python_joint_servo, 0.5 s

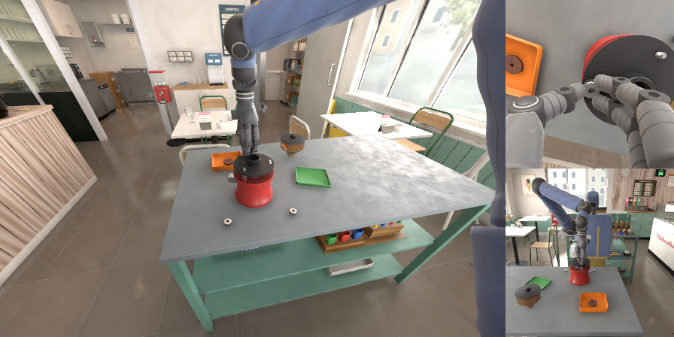R joints 138 20 -125 104 -63 39 -30, 726 -61 1029, 0 0 -100, -94 -33 0, 9, tips 0 -17 176, 15 15 177, -15 14 178. Torso joints 503. Camera 143 -14 1337, 82 -10 -57, -12 -99 0
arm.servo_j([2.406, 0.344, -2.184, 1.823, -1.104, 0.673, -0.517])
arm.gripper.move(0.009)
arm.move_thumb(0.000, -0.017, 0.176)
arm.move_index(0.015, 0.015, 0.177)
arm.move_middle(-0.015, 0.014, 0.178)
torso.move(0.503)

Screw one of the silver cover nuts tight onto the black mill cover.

arm.servo_j([2.338, 0.386, -2.080, 1.818, -1.221, 0.625, 0.439])
arm.gripper.move(0.000)
arm.move_thumb(0.000, -0.014, 0.175)
arm.move_index(0.015, 0.014, 0.177)
arm.move_middle(-0.015, 0.012, 0.177)
torso.move(0.502)
